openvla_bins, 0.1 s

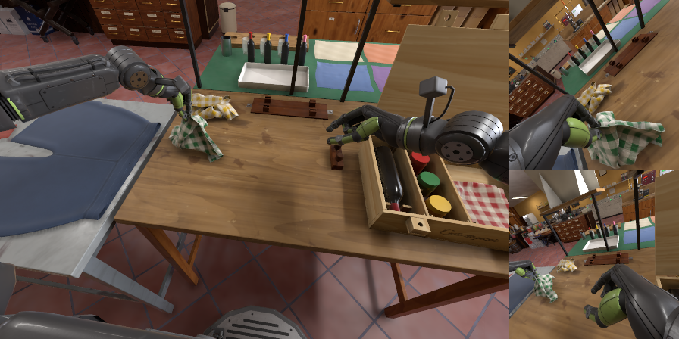R 177 -81 503, -81 28 52, 16 -75 64, 12, tips 15 28 124, 15 67 125, 7 44 74, -10 40 66, -21 39 59. L -202 -162 660, 2 60 80, -34 76 -56, 0, tips 15 -38 126, 17 -52 126, 6 -45 63, -10 -43 56, -22 -42 51. Base. Head 8 50. Camera 529, 0 -64 -77

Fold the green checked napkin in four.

128 128 128 128 128 128 33 128 128 128 128 128 128 128 128 128 128 128 128 128 128 128 128 128 127 128 128 128 0 128 128 128 128 128 128 128 128 128 128 128 128 128 128 128 128 128 128 128 128
